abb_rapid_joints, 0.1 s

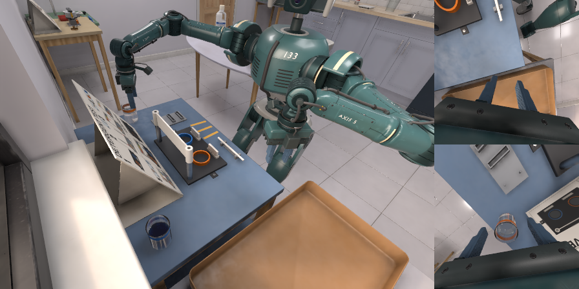R joints 106 56 -112 80 -80 83 -128, 516 -381 110, -1 1 -100, 50 87 0, 85. L joints 89 62 -76 123 97 -101 117, 371 243 163, 0 0 -100, -82 57 -1, 40. Torso joints 381. Base. Camera 818 429 599, -53 -52 -67, -74 67 7
T_ROB_R: MoveAbsJ [105.6,56.1,-111.5,80.4,-79.6,83.3,-128.0], vmax, fine, tool0;
T_ROB_R: g_MoveTo 85.0;
T_ROB_L: MoveAbsJ [89.3,61.8,-75.9,122.8,96.9,-101.1,116.7], vmax, fine, tool0;
T_ROB_L: g_MoveTo 39.6;
Set_torso [381.3];
Set_base [0.0,0.0,0.0];

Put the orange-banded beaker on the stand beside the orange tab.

T_ROB_R: MoveAbsJ [104.5,54.5,-110.6,74.3,-79.5,83.8,-140.2], vmax, fine, tool0;
Set_base [-0.2,0.1,0.0];
